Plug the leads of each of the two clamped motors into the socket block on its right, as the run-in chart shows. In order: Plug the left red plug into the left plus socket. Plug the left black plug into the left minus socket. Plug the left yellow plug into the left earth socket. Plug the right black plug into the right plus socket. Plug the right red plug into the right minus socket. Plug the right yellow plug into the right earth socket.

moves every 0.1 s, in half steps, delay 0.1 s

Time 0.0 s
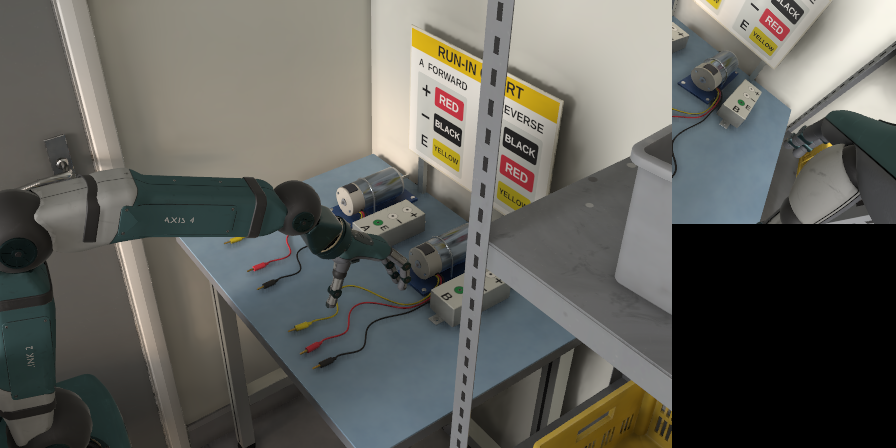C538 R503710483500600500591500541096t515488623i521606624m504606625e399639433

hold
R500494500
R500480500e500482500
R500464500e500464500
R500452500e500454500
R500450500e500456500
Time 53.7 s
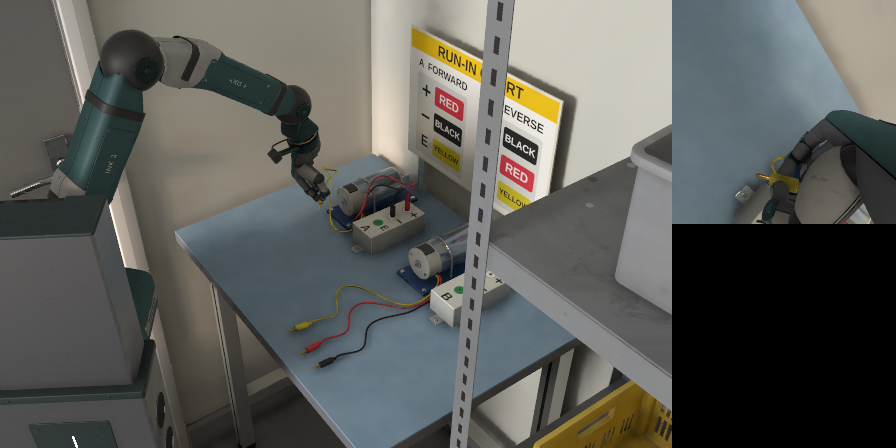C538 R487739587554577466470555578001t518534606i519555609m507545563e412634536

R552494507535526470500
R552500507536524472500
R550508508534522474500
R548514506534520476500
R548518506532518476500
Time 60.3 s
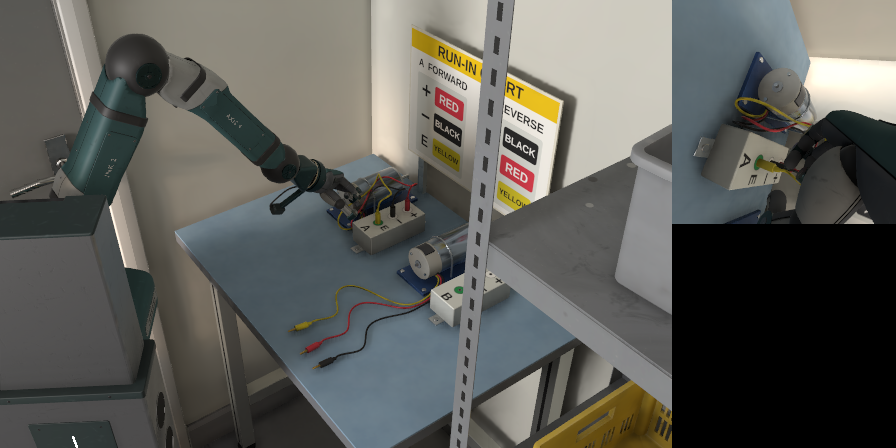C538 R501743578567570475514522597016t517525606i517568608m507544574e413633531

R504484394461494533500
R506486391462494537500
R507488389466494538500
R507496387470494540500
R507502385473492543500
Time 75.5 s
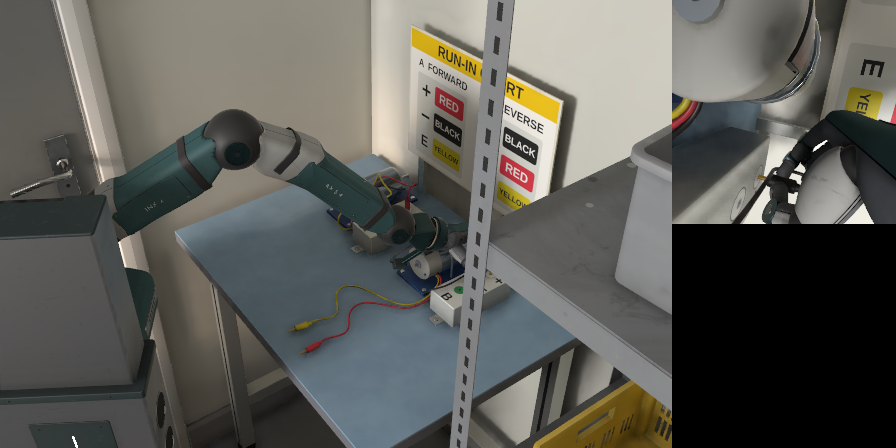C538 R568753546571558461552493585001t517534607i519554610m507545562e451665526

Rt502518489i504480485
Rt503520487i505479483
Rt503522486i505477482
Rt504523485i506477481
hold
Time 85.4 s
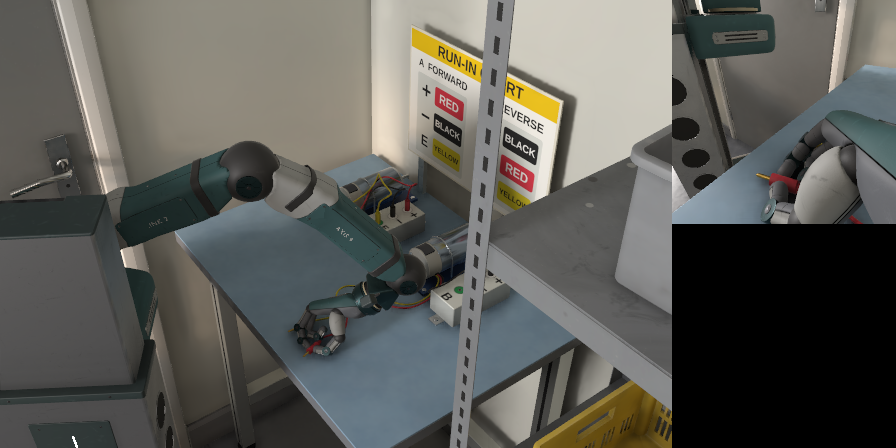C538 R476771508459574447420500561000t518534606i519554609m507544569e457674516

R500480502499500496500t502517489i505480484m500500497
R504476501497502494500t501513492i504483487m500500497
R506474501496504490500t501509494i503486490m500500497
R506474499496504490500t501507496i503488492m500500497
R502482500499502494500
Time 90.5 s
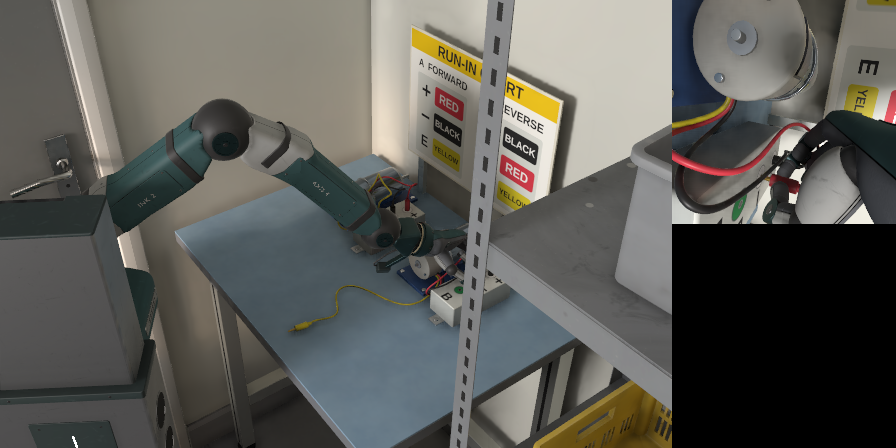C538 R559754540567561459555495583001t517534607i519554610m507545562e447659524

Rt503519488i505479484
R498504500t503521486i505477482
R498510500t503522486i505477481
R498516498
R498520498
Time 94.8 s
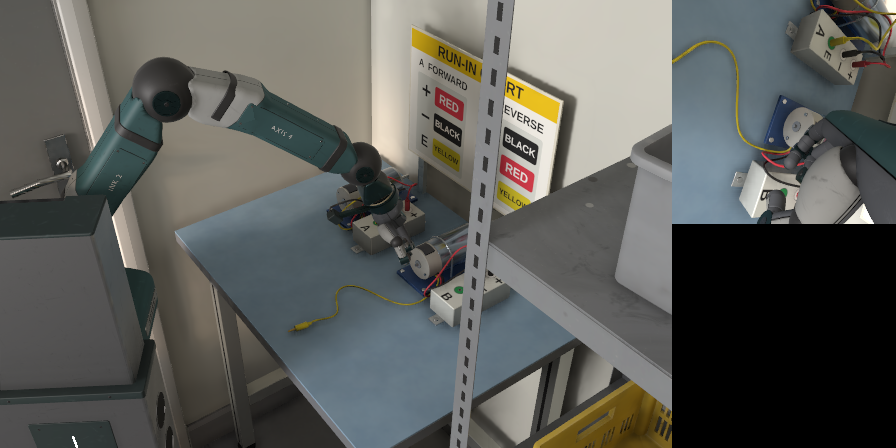C538 R522740533539575447506555583015t517525607i517568608m506543574e428639521

R440510484483472543500
R438518482485472545500
R438524482487472545500
R436530483491470544500
R436534483494472546500
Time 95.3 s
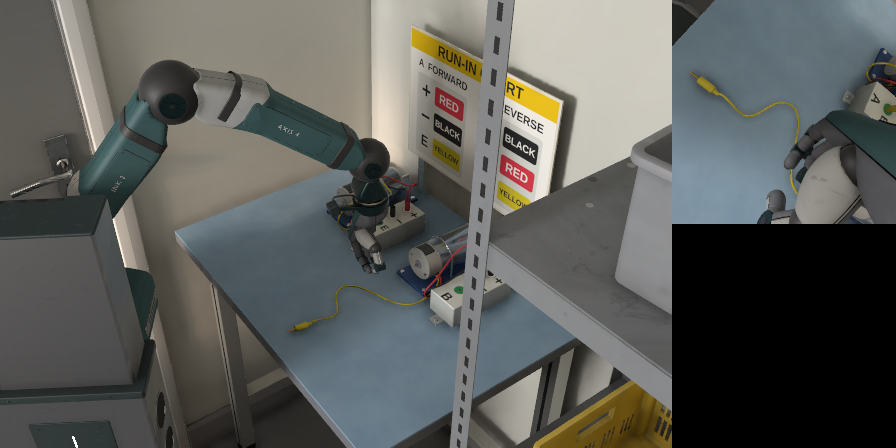C538 R505744529524580445463560571015t517525607i517568608m506543574e431642522

R438536484494472548500
R445538485498474545500
R455540487499478541500
R468532491499484531500
R485518496
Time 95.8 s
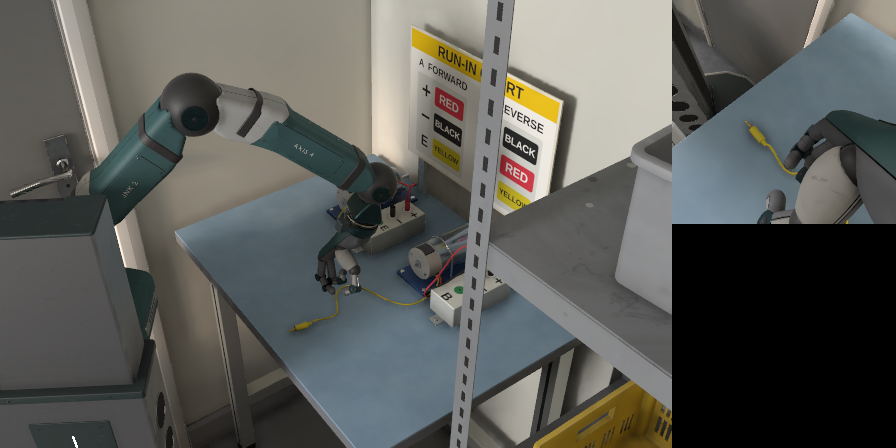C538 R490754525505584447428540557015t517525607i517568608m506543574e439649523

R496504501501498504500
hold
hold
R487510498498498511500
R475518496497496519500
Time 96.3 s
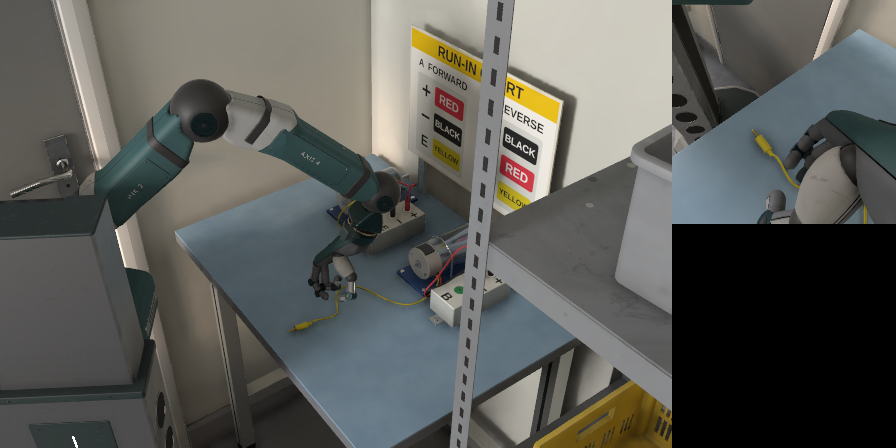C538 R488755524502585447425537555015t517525607i517568608m506543574e441651524

R469522497496496523500
R467522496496496525500
R467522496497496527500
R467522496497494527500
R465524496497494529500
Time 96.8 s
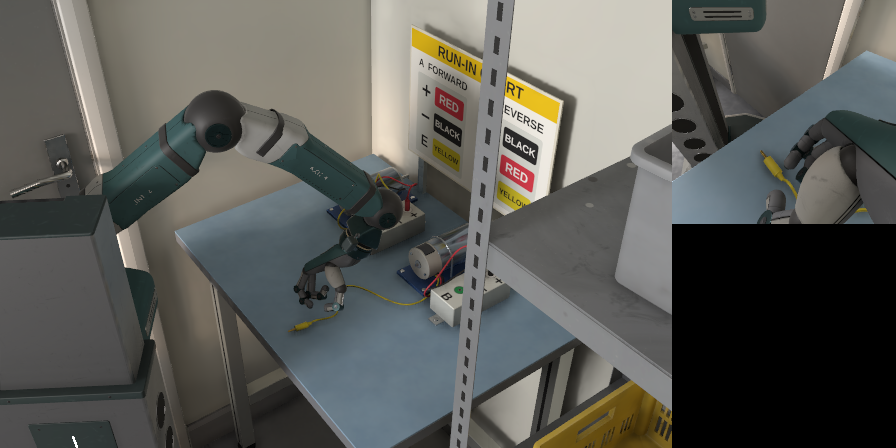C538 R479761523485582444416520551015t517525607i517568608m506543574e446658525

R463526496497496529500
R469534495497496527500
R477540496498498523500
R487538498498498514500
R496528499499500506500
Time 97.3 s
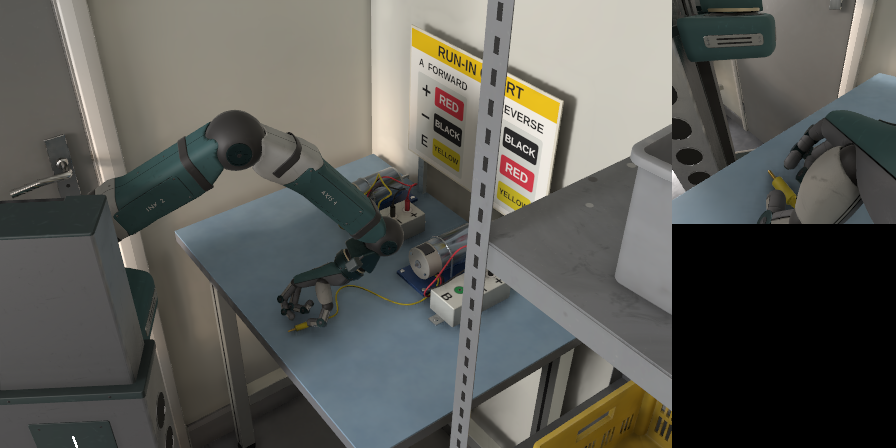C538 R471769522469575441412501548015t517525607i517568608m506543574e453669527

R500514500
hold
hold
Rt500505500i500495500
hold
hold
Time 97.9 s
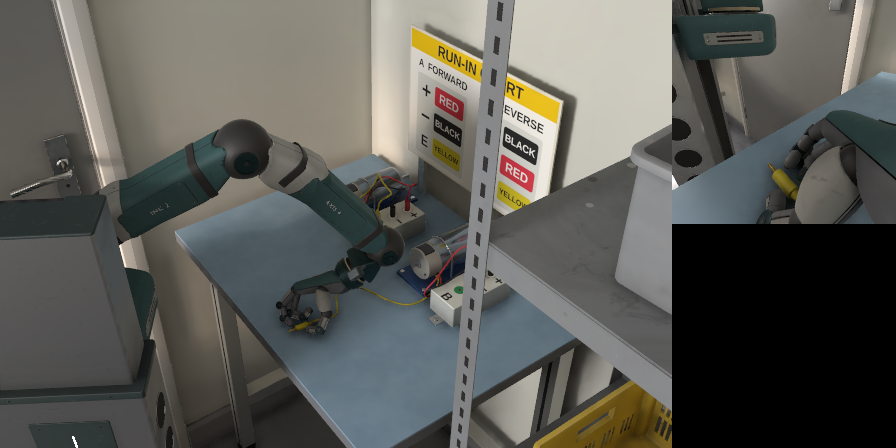C538 R470771522468574441412500548013t518527606i517567607m506544574e454671528

Ri501495500
R500504500
Rt499497500i500495500
Ri500496500
Ri500496500
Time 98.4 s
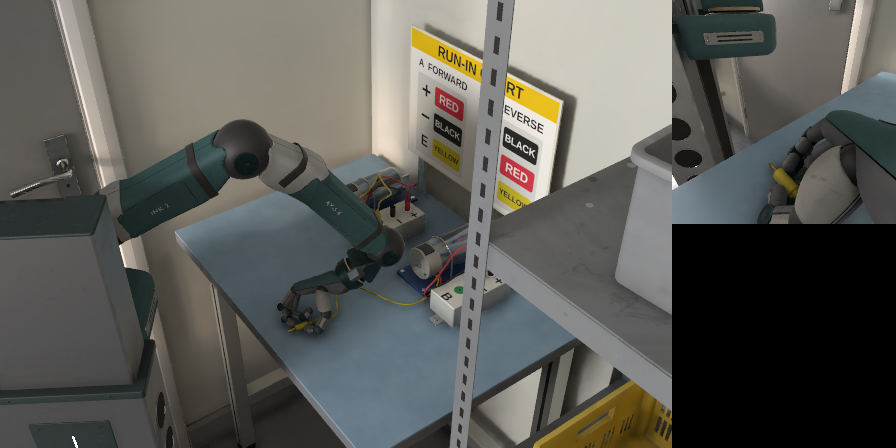C538 R470771522468574441412500548009t518529606i518563607m506543574e454671528

Ri500496500
Ri500496501
Ri500496501
R502504500i501495500
Ri501495500
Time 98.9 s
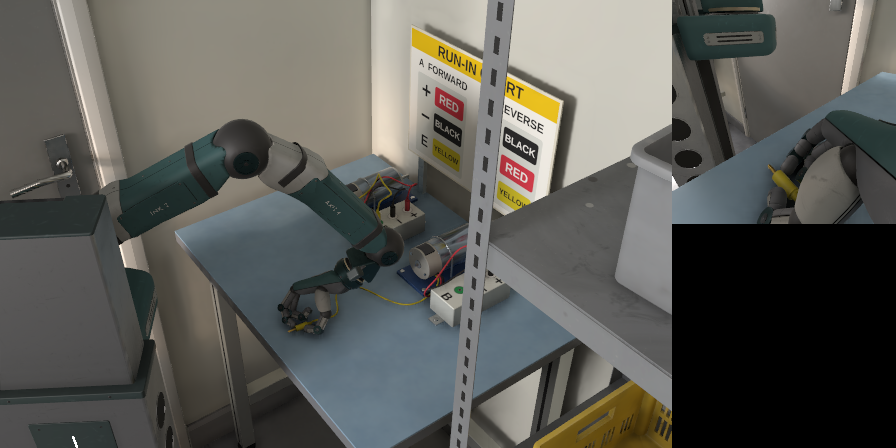C538 R470771522468574441412500548009t517527606i518560608m506543574e454671528

Ri501495500
Ri500497500
Rt500507498i501493496m500500499
Rt501515494i502487491m500500497
Rt502521490i504482486
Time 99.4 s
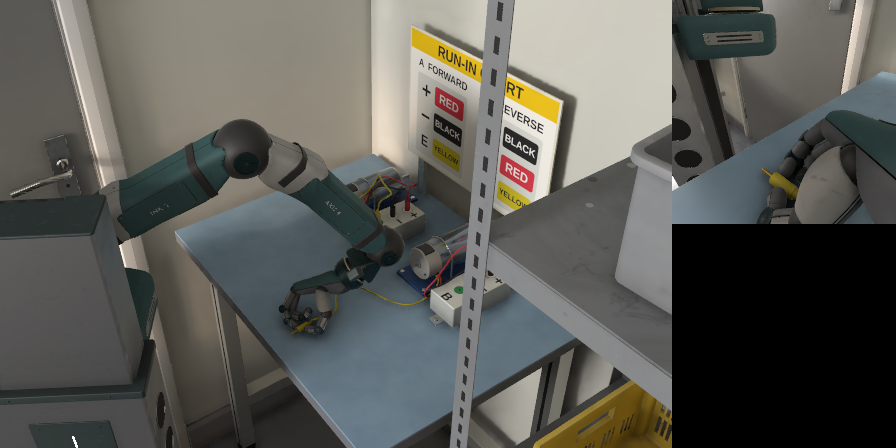C538 R470772522468574441412500548004t518530605i519553607m506543574e454671528

Rt502521490i504482488m500500497
Rt502521489i504481487m500500497
R498498500m500500497
R498492500t502521487i505479485m500500497
R498484500500500498500m500500497
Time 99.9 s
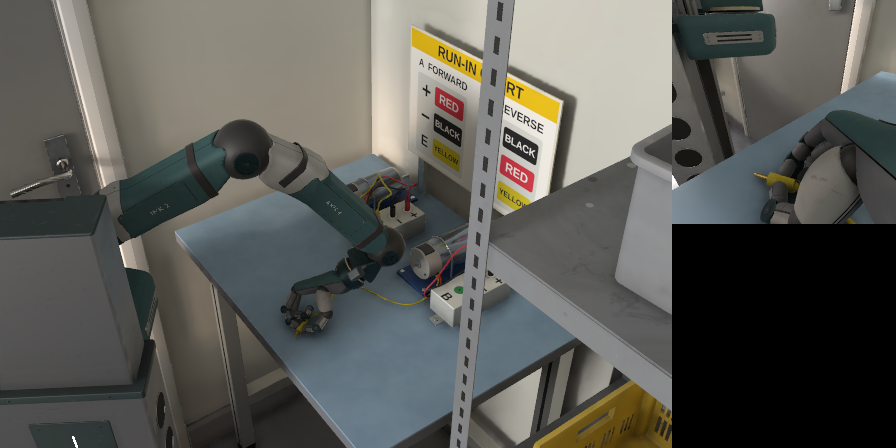C538 R471771522468574441412500548001t518534606i519555609m506544569e453670527

R502478500499502494500t502517490i504481487m500500497
R504476501499502492500t501513492i503485489m500500497
R506472501498504490500t501509494i503488492m500500497
R504478501499504492500m500500497
R502488500499502496500
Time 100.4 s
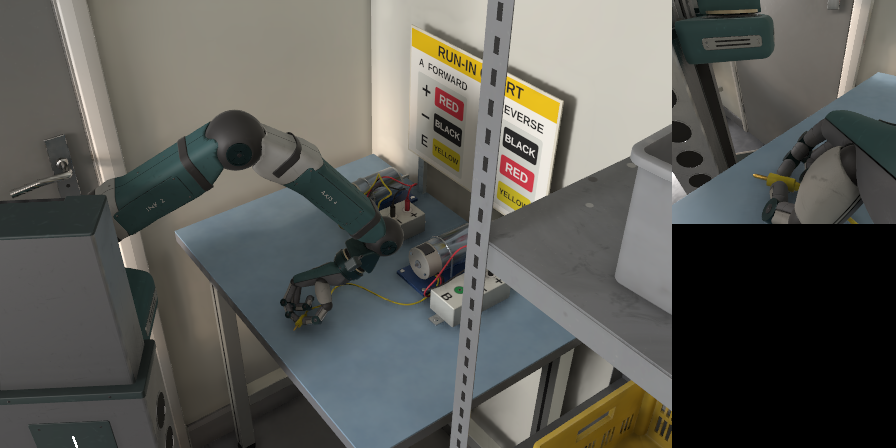C538 R472765522472576441413506549000t518534607i518554609m506544565e450664527

hold
hold
R514486502498504486500
R529470505497510472500
R536460506496512466500
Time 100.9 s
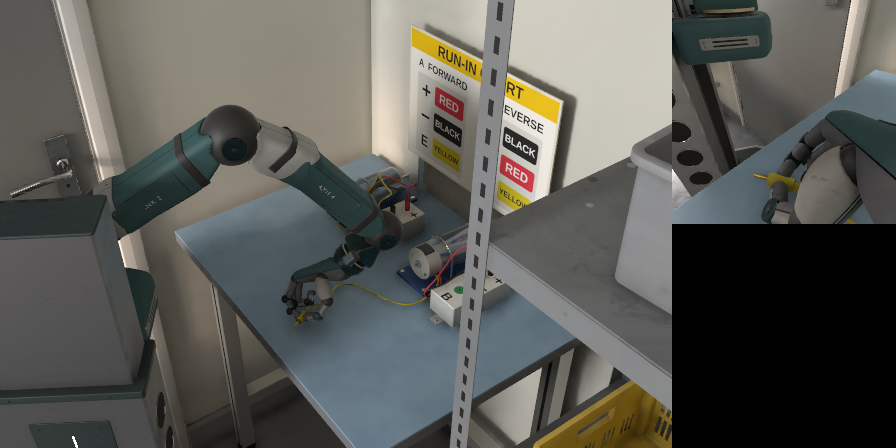C538 R474762523476577441415513552000t518534607i518554609m506544563e447660526

R538460506496514464500
R541458505498516462500
R544458507499516462500
R546458506499518460500
R550460508501520457500
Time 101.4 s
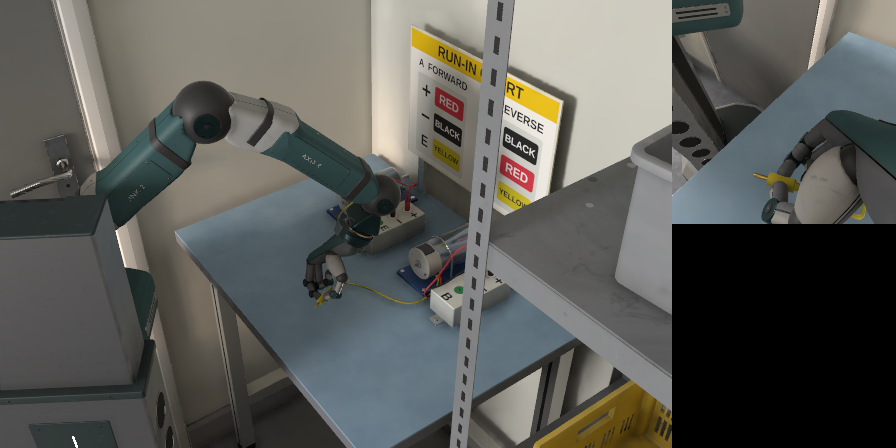C538 R485752524495581441433541562000t518534607i518554609m506544563e438648523

R554464507502522455500
R558468508504524455500t501510494i503487491m500501499
R561472510506524454500t501512493i503485490
R563476510508524454500t501514491i504483488
R564480509510526454500t501516490i504481486
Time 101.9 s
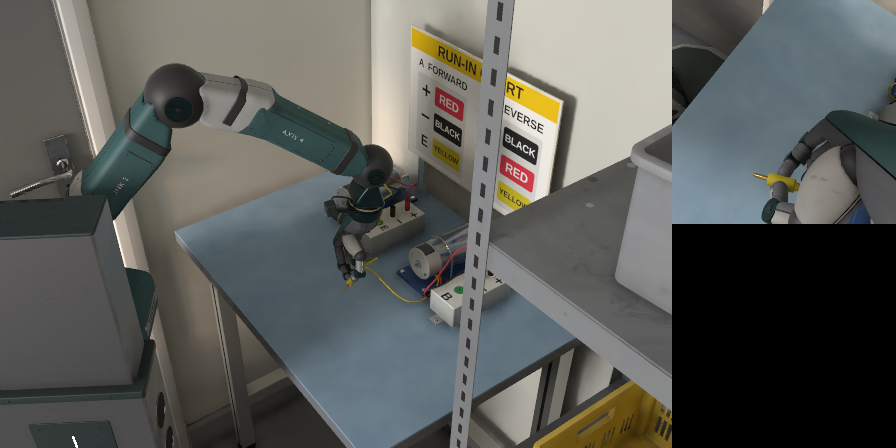C538 R502743527515580442469559574001t518534607i519554609m506545562e430640521

R566484509512526453500t502518488i504480484
R569486510514524453500t502520487i505478483
R567488511515522455500t503520487
R567488511517522455500
R567490511519524454500i505478482
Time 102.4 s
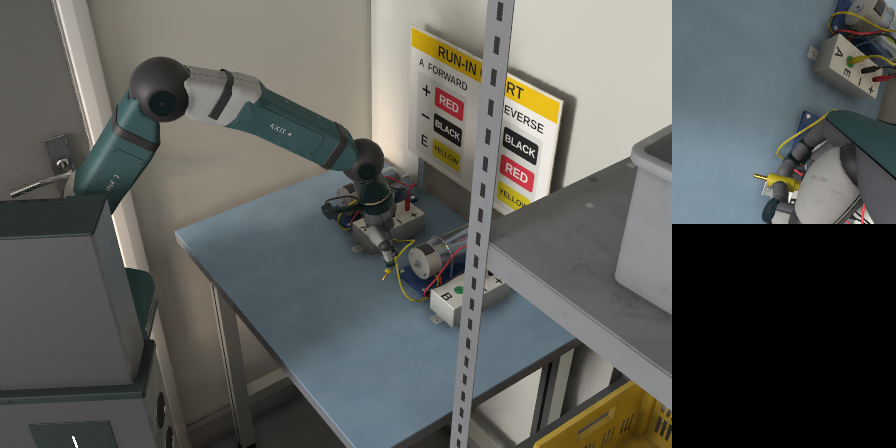C538 R520739529535576446512554583001t518534607i519554610m506545562e427638519

R565498511520522454500
R563504512521520456500
R561512512521516458500
R559516510521516460500
R554524509520514464500
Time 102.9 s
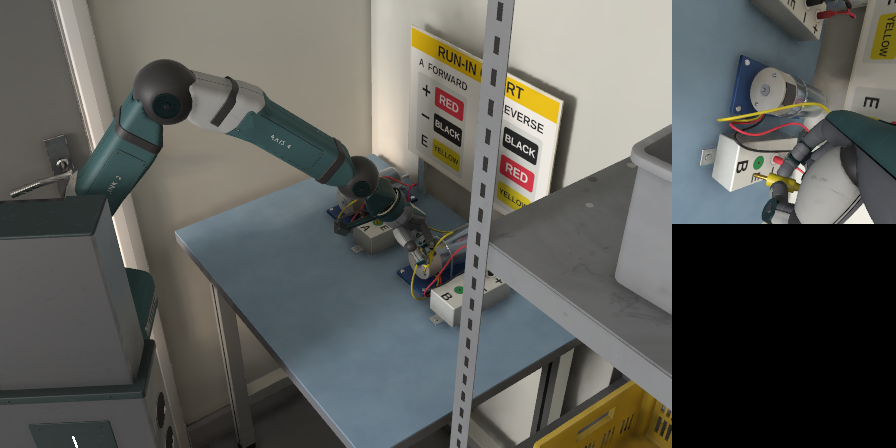C538 R538739532553569451544526586001t518534607i519554609m506545562e431641519

R550528510519510466500
R544530511517508471500
R538528508516508475500
R521518504509504484500
R507508503
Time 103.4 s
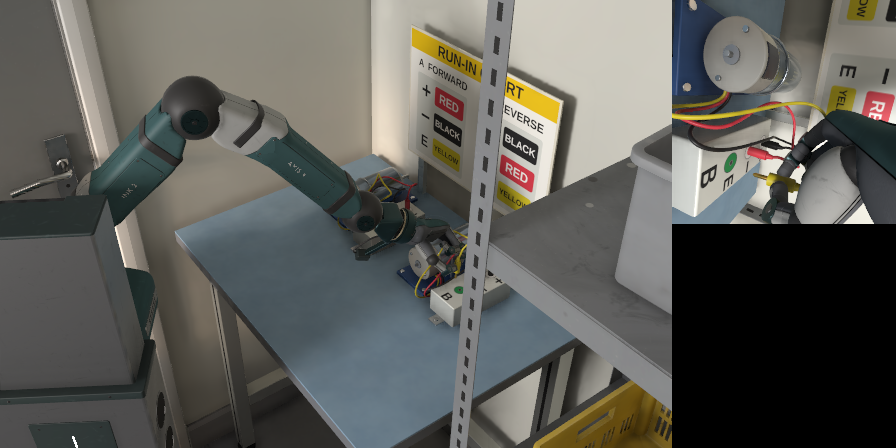C538 R551745534566561456556499583001t518534607i519554610m506545562e439649521

Rt502519488i505480484
Rt502515490i504483487
Rt501511493i503486490m500501499
Rt501509495i503488492
R500508500502500498500
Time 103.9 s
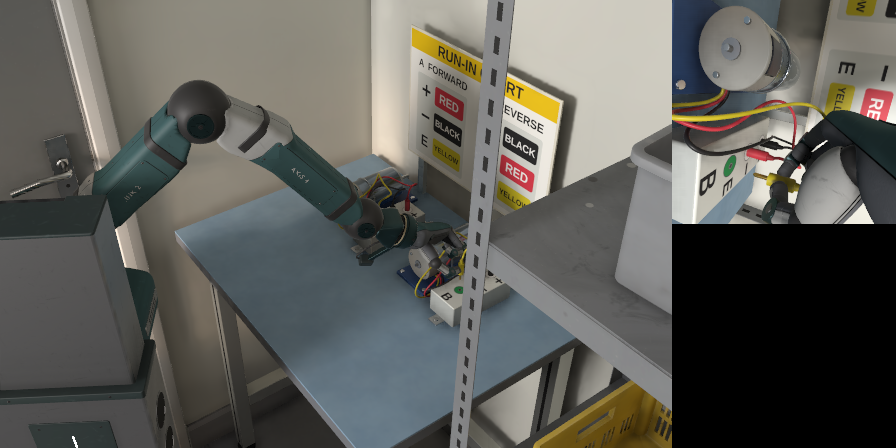C538 R551745534567561457556498583001t518534607i519554609m506546562e440649521

R500520500503502495500m500499501
R500526500
R500526500502500498500
R500520500
R500516500
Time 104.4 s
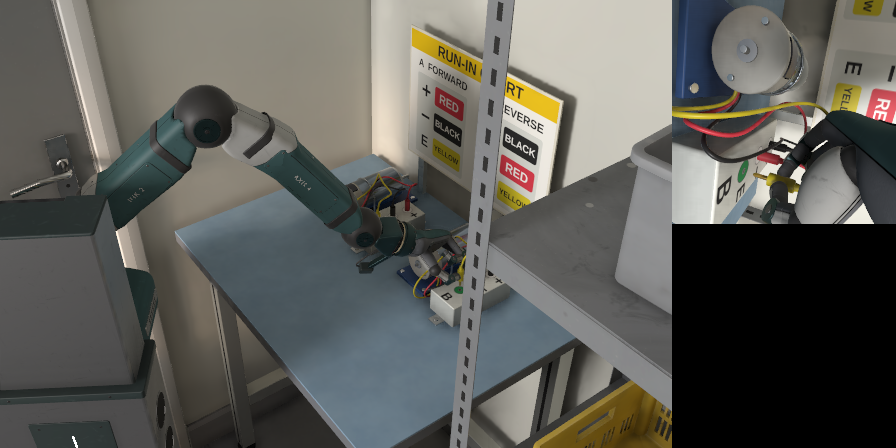C538 R551750534568560457556495583001t518534607i519554609m506545562e443652521

R500514500
R500512500
R500508500
hold
R500504500t501511493i503486490
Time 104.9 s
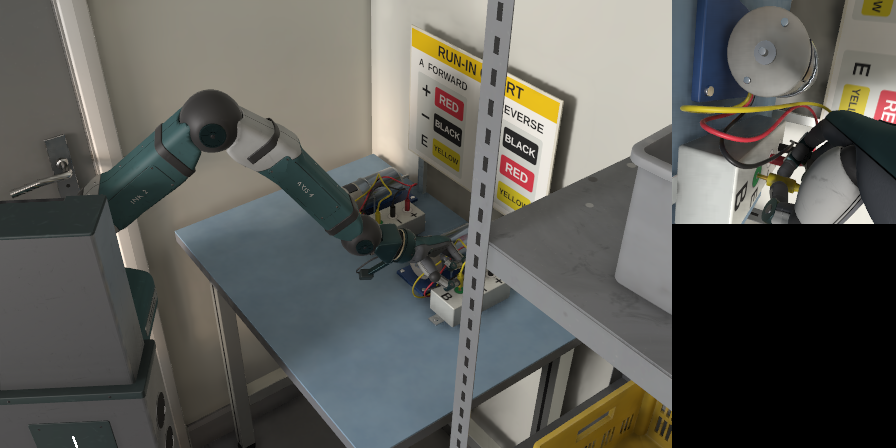C538 R551753534568559457556495583001t518534607i519554609m506545562e444654521

Rt502513492i504484489
Rt502516490i504483487
R498508500t502519488i505480484
R498514498t502520487i505478483
R498518498
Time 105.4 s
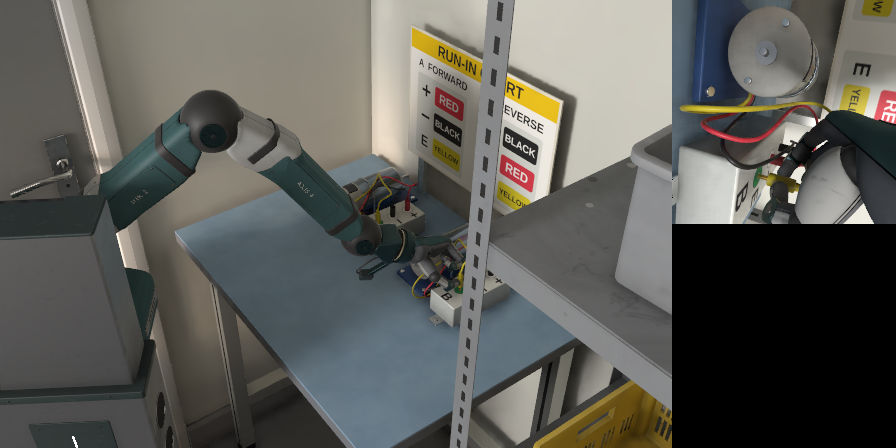C538 R551753535568559457556495583001t517534607i519554609m506545562e444654522

R500520498t503522486i506477482
R498518498
R498520498
R500522498
R500524498
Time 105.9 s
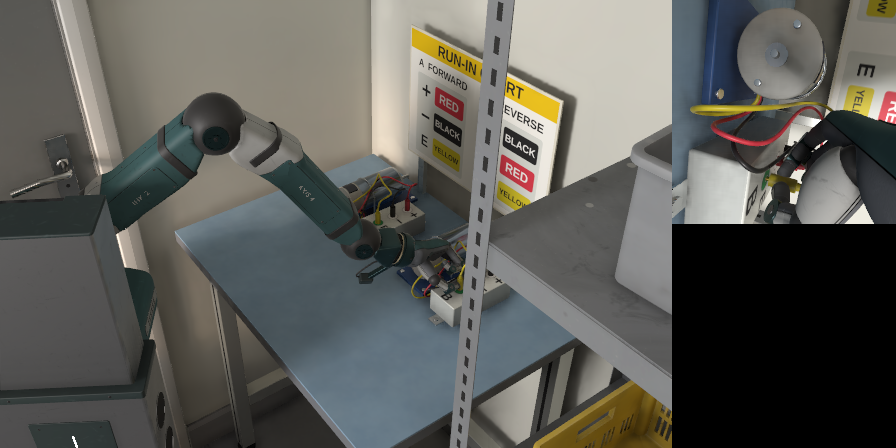C538 R551755535568559457556495583000t516534607i518555610m506545562e445656522

R498520498
R498518498
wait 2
R498512498
R498506498
R498500498
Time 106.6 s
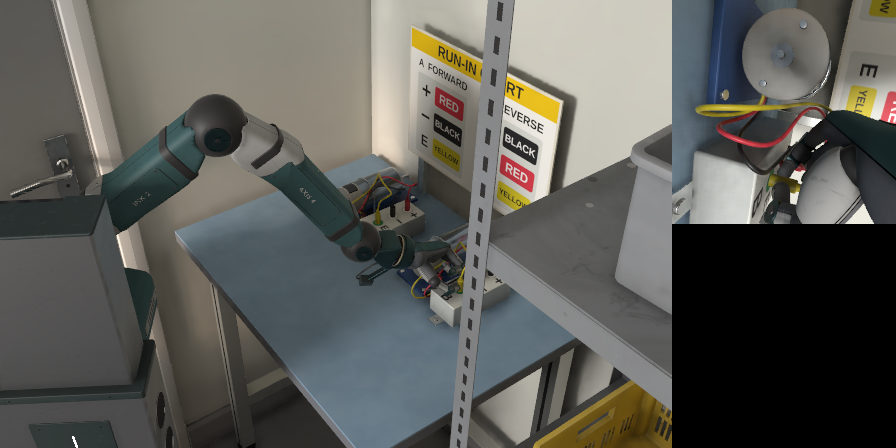C538 R551756535568559457556495583000t516534607i518555610m506545562e445656522

R498498498
R498496498
hold
hold
hold
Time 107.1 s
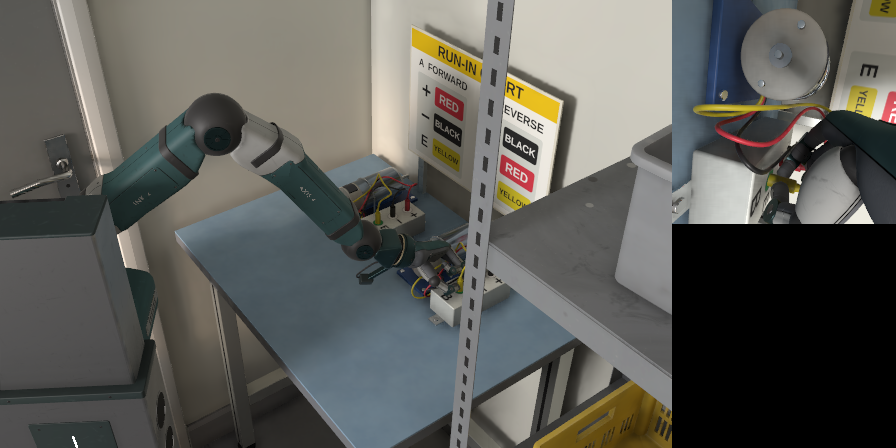C538 R551756535568560457556495583000t517534607i518554610m506545562e445655522

Rt503516490i504484487m500500502
Rt501503497i500500495m500499507
R500498498500500500500t500494500i499512498m500500507
Rt500492500i499514498m500499509
Rt500490502i498514500
Rt500495500i499506500m500499504
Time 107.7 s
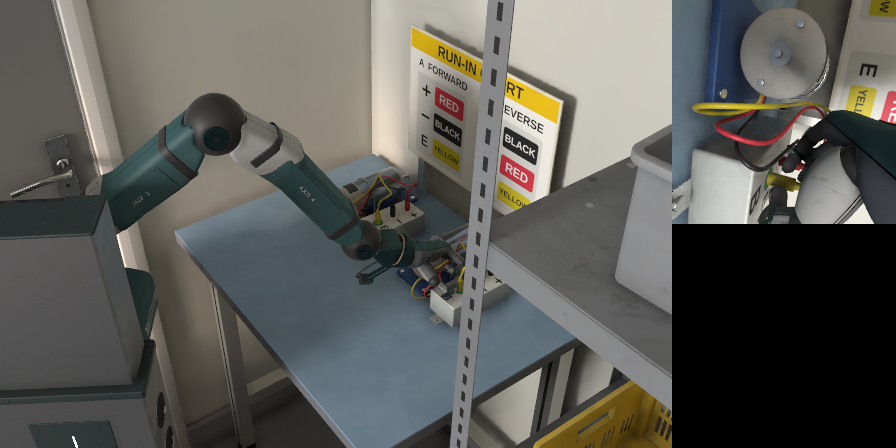C538 R551756534568560457556495583013t517527607i517567607m506543572e445655522

Ri500501500m500500502
R498498500
R491490506
R479480510500498500500t500501500
R469470507497496505500
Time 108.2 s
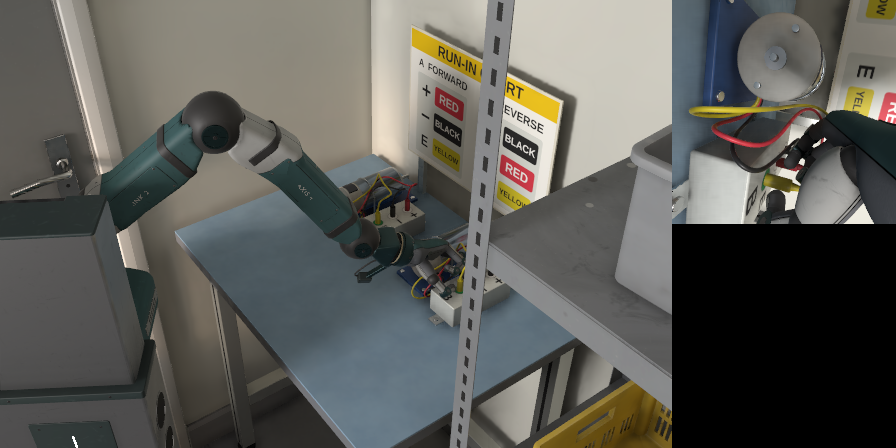C538 R549754535568560458556495583016t517525607i517569607m506543574e443653522

R462464502493496509500
R452460494493496515500
R441458488491496520500
R427460486492498524500
R418464486494498523500
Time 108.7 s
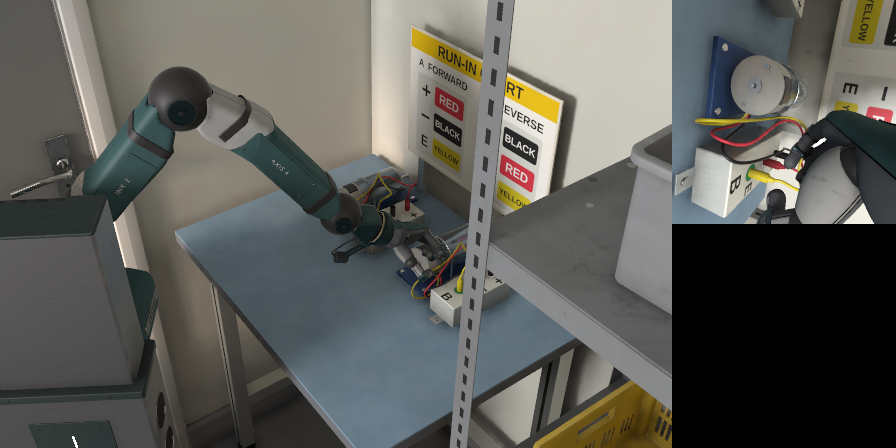C538 R534744534561566456552508585015t517526607i517569607m506543574e430640520

R412470483494500523500
R408472481494500525500
R406474484496500525500
R406474484496500525500
R404478482494500525500
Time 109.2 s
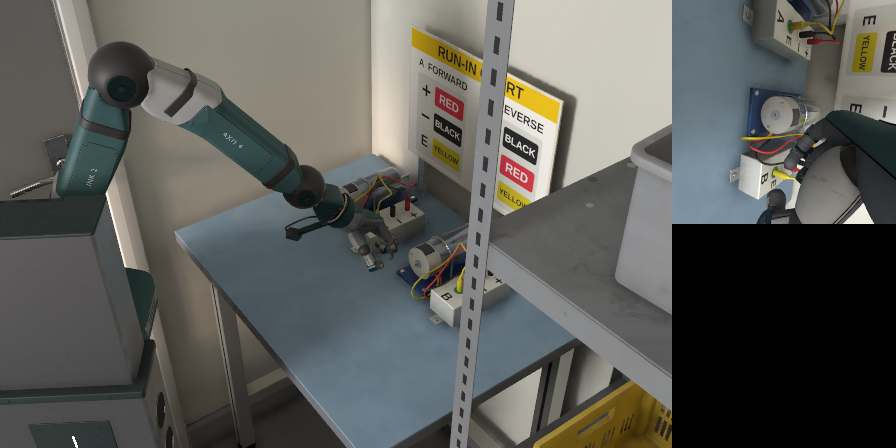C538 R509736530547575453548523585015t517526607i517569607m506543574e410629516

R406484482495500527500
R412496485495500527500
R425504487496500525500
R454506492497502517500
hold
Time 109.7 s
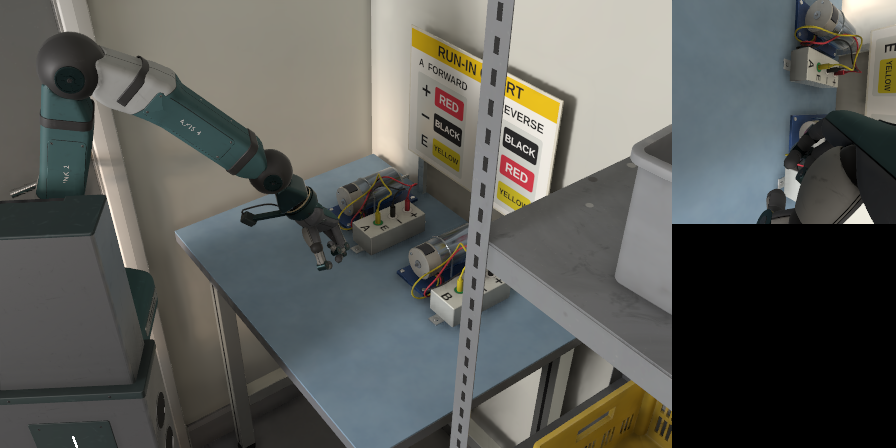C538 R488735526532581450542535584015t517526607i517569607m506543574e396625514

R500502498
hold
R500500498500500500500
R500500500
hold
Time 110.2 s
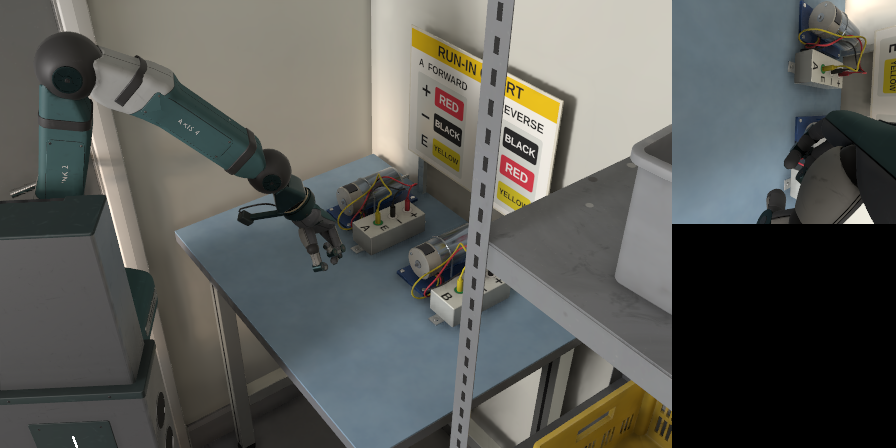C538 R488735526531581450542536583015t517526607i517569607m506543574e396625514

hold
hold
hold
hold
hold
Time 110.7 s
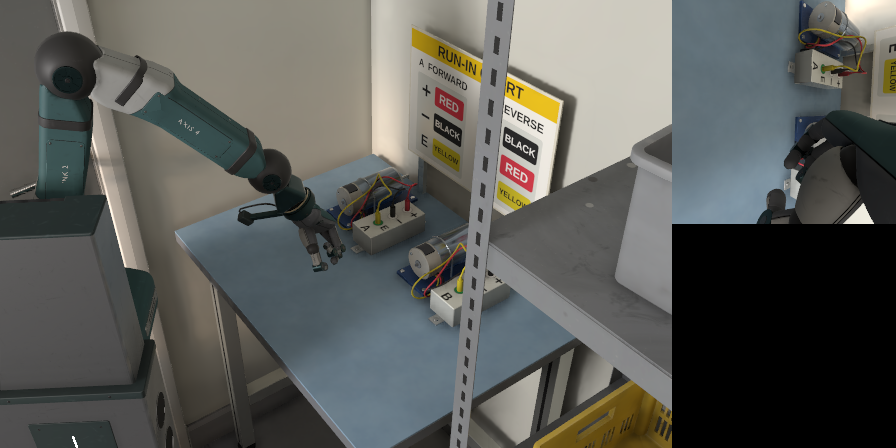C538 R488735526531581450542536583015t517526607i517569607m506543574e397625514

done
